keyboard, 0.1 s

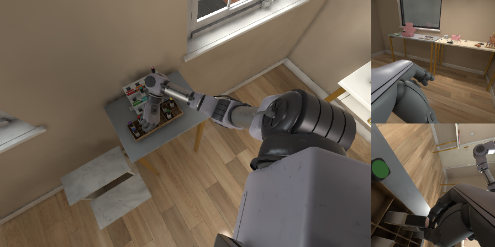R -193 781 326, -63 75 -20, 30 0 -95, 10, tips 15 34 124, 22 59 125, 5 58 125, -11 40 64, -27 38 58. L -477 621 -320, -62 77 13, 32 9 94, 96, tips 15 12 123, 26 -105 124, 5 -106 125, -16 -106 122, -40 -102 103. Base. Camera 1654, 0 92 39, 100 0 0

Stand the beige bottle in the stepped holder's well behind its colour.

R> r12 e1 x10 index 0 -2 0 middle 0 -2 0 ring 0 0 -1
